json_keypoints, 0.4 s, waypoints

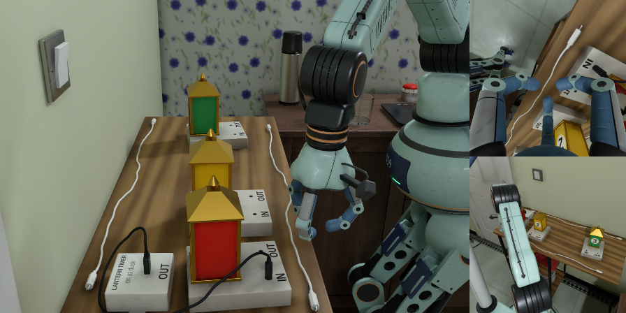R 368 474 77, 2 -2 -100, 100 -2 2, 29, tips 0 -22 133, 20 12 133, -19 11 132. Base. Camera 519 1136 493, -3 -92 -40, -100 3 1
{"arm": {"points": [365.6, 476.4, 197.4, 343.6, 474.1, 76.9, 392.4, 473.0, 77.9], "thumb": [0.0, -22.2, 132.7], "index": [19.6, 11.5, 132.8], "middle": [-19.2, 11.5, 132.4]}, "base": [0.0, 0.0, 0.000]}

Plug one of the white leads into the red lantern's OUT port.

{"arm": {"points": [381.4, 530.3, 161.5, 356.9, 530.9, 41.5, 405.8, 529.5, 41.5], "thumb": [0.0, -22.2, 132.8], "index": [20.2, 11.9, 132.9], "middle": [-19.0, 11.5, 132.5]}, "base": [0.1, 0.1, 0.000]}
